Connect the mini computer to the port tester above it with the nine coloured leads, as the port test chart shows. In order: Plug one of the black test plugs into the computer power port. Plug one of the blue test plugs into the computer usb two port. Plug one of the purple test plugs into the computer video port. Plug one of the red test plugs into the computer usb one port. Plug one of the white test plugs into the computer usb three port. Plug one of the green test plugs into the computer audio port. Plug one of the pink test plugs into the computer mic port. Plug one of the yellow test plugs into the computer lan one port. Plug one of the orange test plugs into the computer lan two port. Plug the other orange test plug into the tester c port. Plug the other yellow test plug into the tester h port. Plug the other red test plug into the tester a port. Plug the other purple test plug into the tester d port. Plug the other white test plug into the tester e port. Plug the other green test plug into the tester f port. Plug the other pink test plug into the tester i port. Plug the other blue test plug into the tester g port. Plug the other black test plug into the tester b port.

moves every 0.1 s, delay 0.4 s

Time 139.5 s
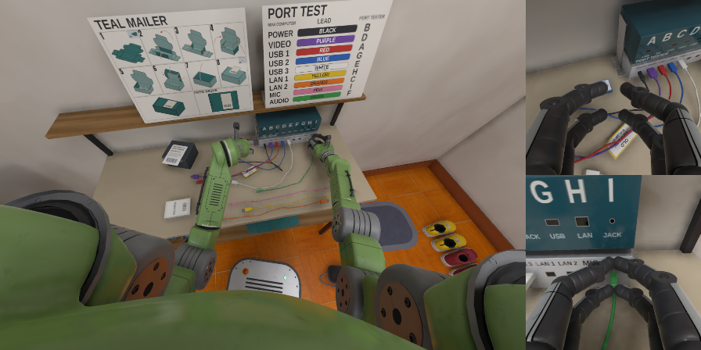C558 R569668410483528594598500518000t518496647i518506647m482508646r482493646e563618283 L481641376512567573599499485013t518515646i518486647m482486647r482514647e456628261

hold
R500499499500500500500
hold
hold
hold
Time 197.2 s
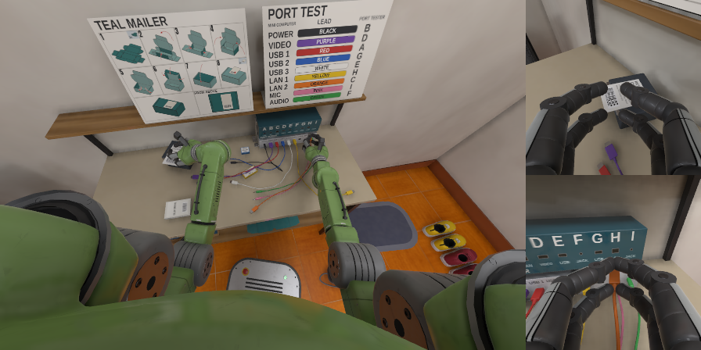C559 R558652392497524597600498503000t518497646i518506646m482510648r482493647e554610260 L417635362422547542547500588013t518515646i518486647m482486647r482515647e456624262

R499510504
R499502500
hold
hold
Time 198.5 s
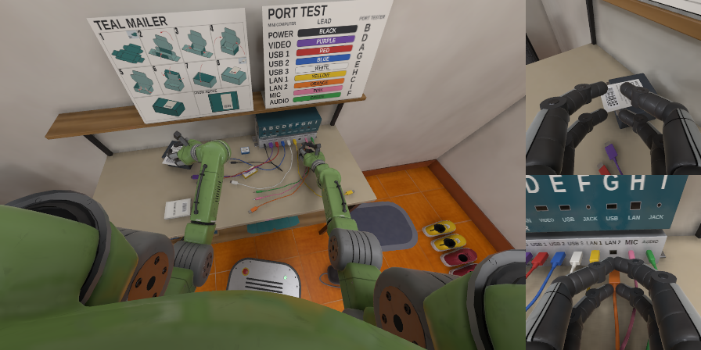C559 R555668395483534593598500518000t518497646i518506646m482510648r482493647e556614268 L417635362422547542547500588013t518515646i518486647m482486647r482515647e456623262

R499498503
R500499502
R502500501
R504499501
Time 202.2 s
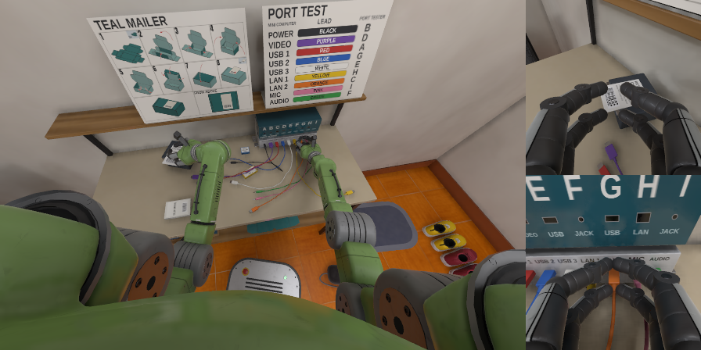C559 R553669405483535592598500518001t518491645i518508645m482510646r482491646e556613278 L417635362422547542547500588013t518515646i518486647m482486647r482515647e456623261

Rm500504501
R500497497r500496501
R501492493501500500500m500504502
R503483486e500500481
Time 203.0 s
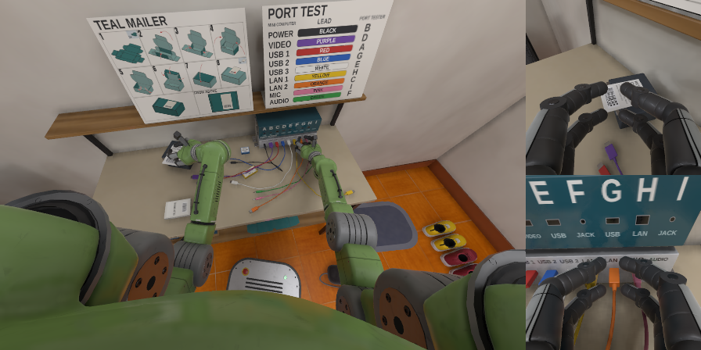C559 R553667404483534592598500518013t518485647i518514647m482517647r482482647e556612277 L417635362422547542547500588013t518515646i518486647m482486647r482515647e456623261

R474470476500485501500m500499500e498504477
R468471475500482501500m500499500
R466470474501481500500
R465473472501481500500
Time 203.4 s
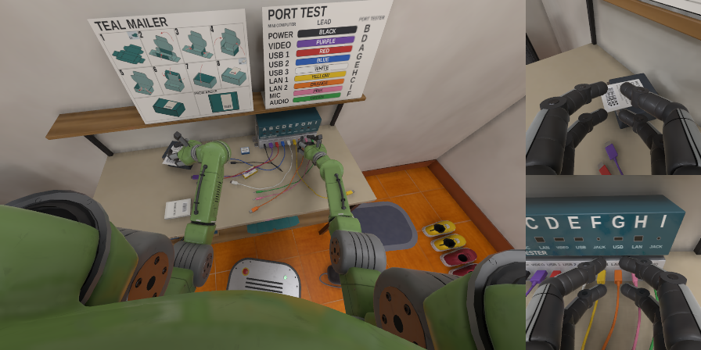C559 R553655394480534592598500522013t518485647i518514647m482516647r482484647e556610264 L417636362422547542547500588013t518515646i518486647m482486647r482515647e456624262

R466476471500480501500
R467479471500480501500
R468482471501480500500
R469485471500479500500
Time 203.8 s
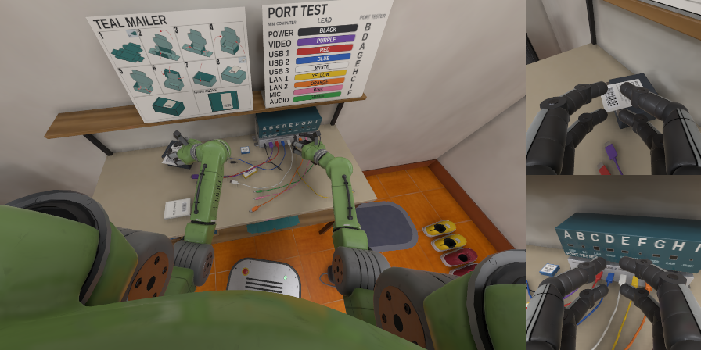C559 R539642383459535584590500544013t518485647i518514647m482515647r482486647e554608254 L417635362422547542547500588013t518515646i518486647m482486647r482515647e456623262

R471487471500480501500
R473490471500480501500
R475493470500480501500
R476495470500480501500
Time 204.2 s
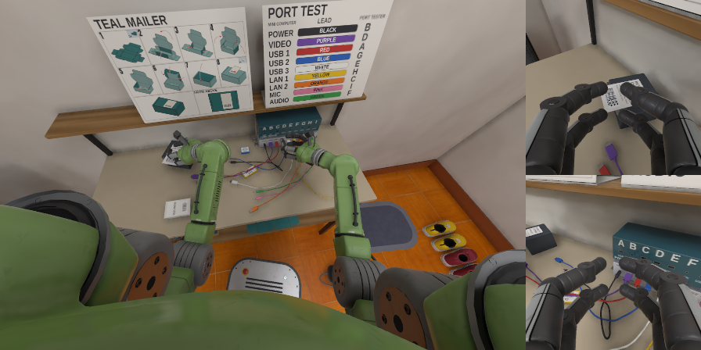C559 R524633370437534570574500567013t518485647i518514647m482515647r482486647e554609250 L417635362422547542547500588013t518515646i518486647m482486647r482515647e456624262

R478498471500480500500
R480501472500480500500
R482503472500480501500
R484505473500480501500
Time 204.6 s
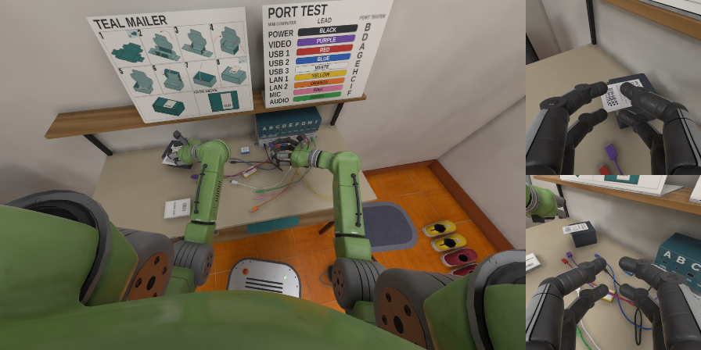C559 R512628357420535549553500585013t518485647i518514647m482515647r482486647e554609250 L417635362422547542547500588013t518515646i518486647m482486647r482515647e456623262

R486508474501480501500
R488511476501480501500
R491513477500480500500
R493516479500480500500
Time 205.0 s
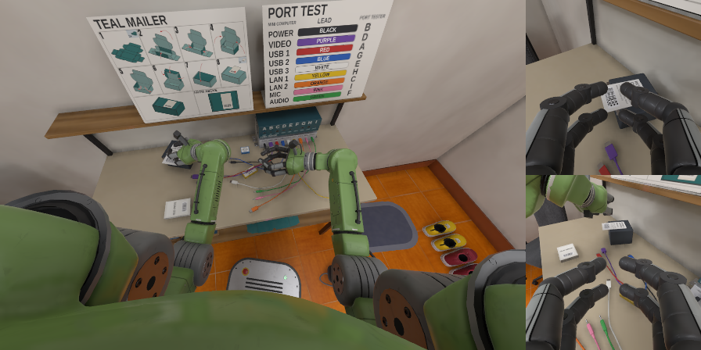C559 R503629345410535525527500596013t518485647i518514647m482515647r482486647e553609252 L417635362422547542547500588013t518515646i518486647m482486647r482515647e456623262

R495519481500480500500
R497521483500481500500
R499524485500481500500
R501526488500482500500
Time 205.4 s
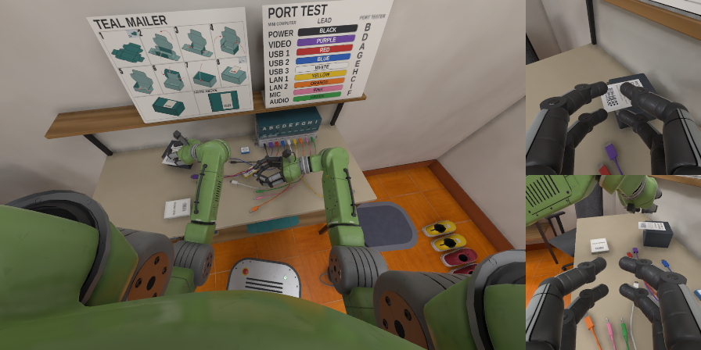C559 R498633333406534499498500600013t518485647i518514647m482515647r482486647e553609257 L417635362422547542547500588013t518515646i518486647m482486647r482515647e456623262

R502526490500484500500
R502522492500487499500
R501515494500490499500
R501508496501494500500
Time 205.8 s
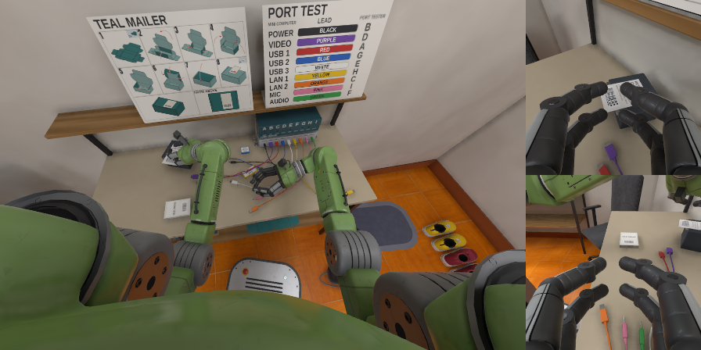C559 R496643325410534471470500595013t518485647i518514647m482515647r482486647e552609267 L417635362422547542547500588013t518515646i518486647m482486647r482515647e456623262

hold
hold
R500500499500500499500
R500500499
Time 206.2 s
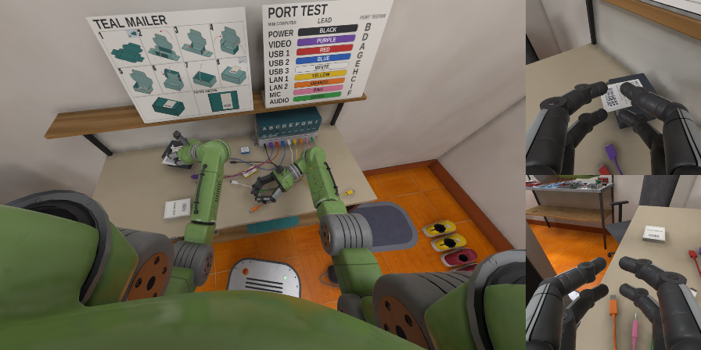C559 R497653321418534453451500587013t518485647i518514647m482515647r482486647e551609276 L417635362422547542547500588013t518515646i518486647m482486647r482515647e456623261

R501502500 Le500494501
R506512501
R511523502
R514532504
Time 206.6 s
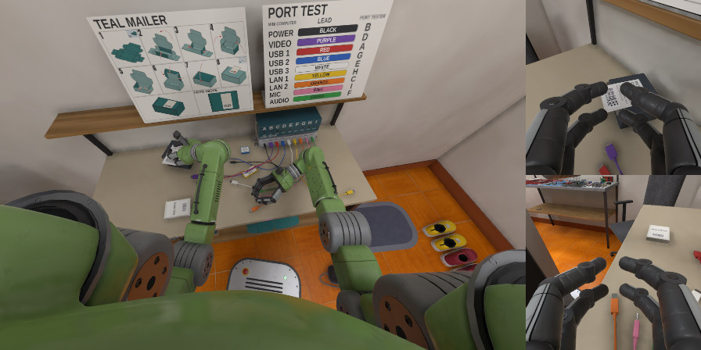C559 R498654321419534452449500586013t518485647i518514647m482515647r482486647e551609278 L417635362422547542547500588013t518515646i518486647m482486647r482515647e456623262

R514533505
R510529503
R504523500
R501515499
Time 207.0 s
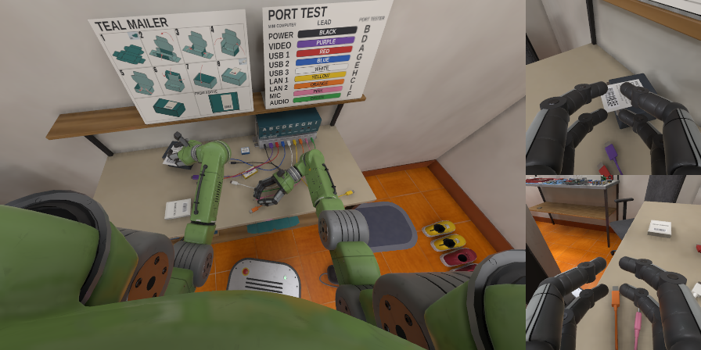C559 R500661322419534452449500586013t518485647i518514647m482515647r482486647e552612280 L417636362422547542547500588013t518515646i518486647m482486647r482515647e456623261

R500508498
R498504498
R495502497e498508495 Le500499501
R494501497
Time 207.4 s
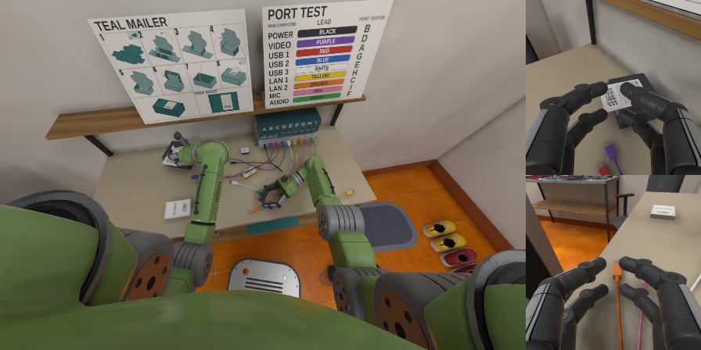C559 R504674323419533452449500586013t518485647i518514647m482515647r482486647e553617285 L417636362422547542547500588013t518515646i518486647m482486647r482515647e456623261

R493501496
R493501495
R493501495r500499500
R493501496
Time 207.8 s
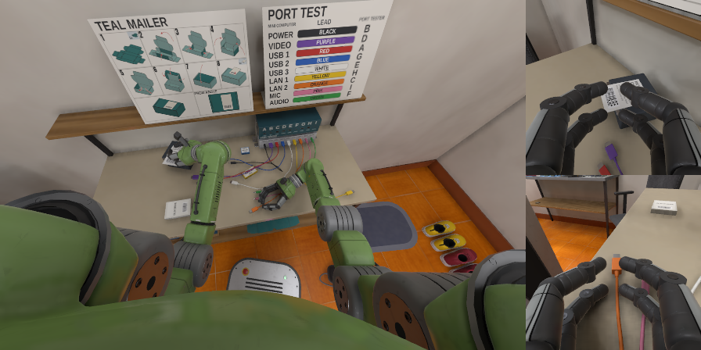C559 R503676323419534452449500586013t518485647i518514647m482514646r482486647e553619284 L417636362422547542547500588013t518515646i518486647m482486647r482515647e456623261

R492500496m500502501
R492500495
R493501495r500498501
hold
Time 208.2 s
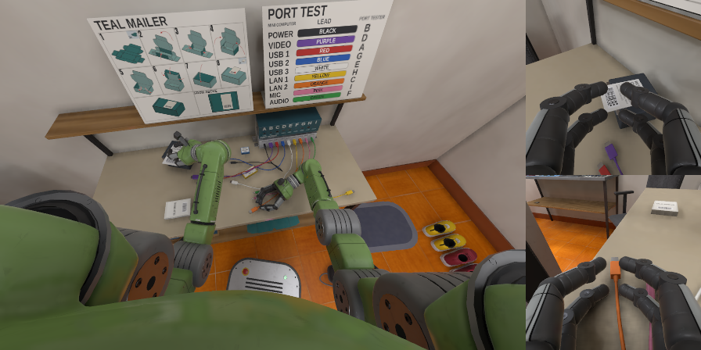C559 R501676322419534452449500586013t518485647i518514647m482513646r482487646e552620283 L417635362422547542547500588013t518515646i518486647m482486647r482515647e456622261

hold
Rm500502501
Rt500501500i500499500m500501501
R499501498t500505500i500495500m500496500r500504501
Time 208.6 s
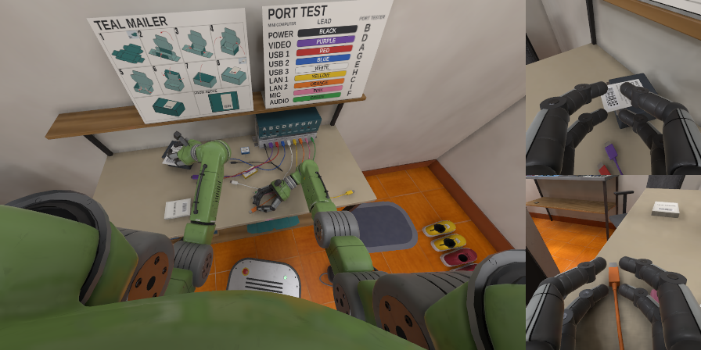C559 R498676321419534452449500586013t518485647i518514647m482514646r482486646e551620281 L417635362422547542547500588013t518515646i518486647m482486647r482515647e456622261

R498501497t500505500m500495500
Rt500505500i500495500m500495500r500505500
R498501497t500505500i500494500m500495500r500506500
Rt500505500i500495500m500494500r500506500
Rt500504500i500495500m500497500r500506500
Rt500505497i500492496m500491496r500509496
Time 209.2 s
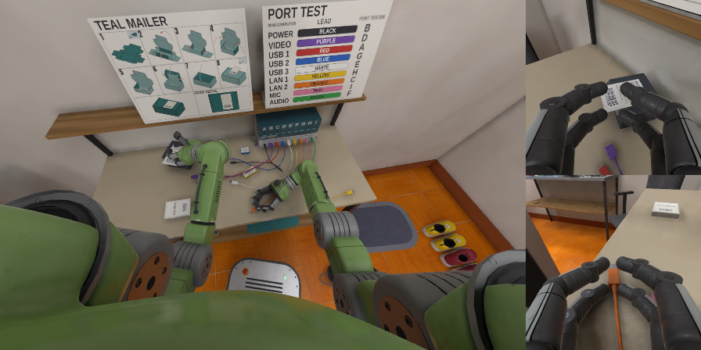C559 R497676321419534452449500586005t518490647i518511647m482511647r482488647e551621281 L417635362422547542547500588013t518515646i518486647m482486647r482515647e456622261

Rt500516492i500477488m500476488r500524488
Rt500525484i500464475m500463475r500538475
Rt500530480i500459468m500457467r500544467
hold
hold
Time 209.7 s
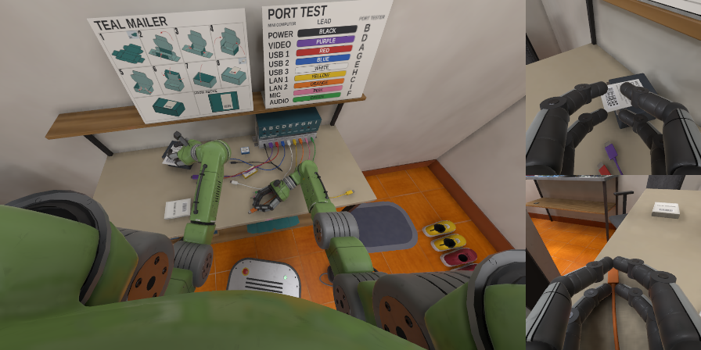C559 R497675321419534452449500586000t518494647i518507647m482509648r482490648e550621281 L417635362422547542547500588013t518515646i518486647m482486647r482515647e456622261

R500488499
R500476499
R499473499
R500478498
R500487498
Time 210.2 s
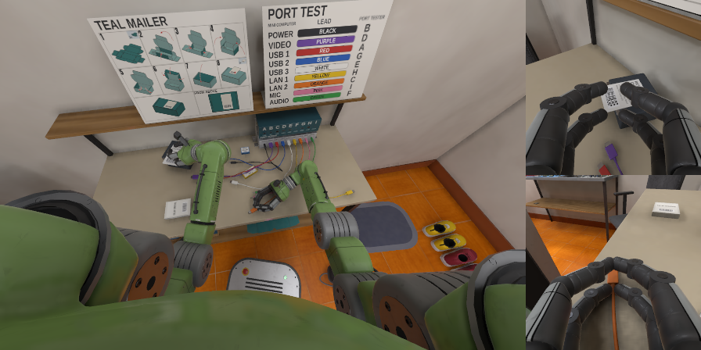C559 R497675320419534452449500586000t518496646i518505646m482508647r482491648e550621281 L417635362422547542547500588013t518515646i518486647m482486647r482515647e456622261

hold
hold
hold
hold
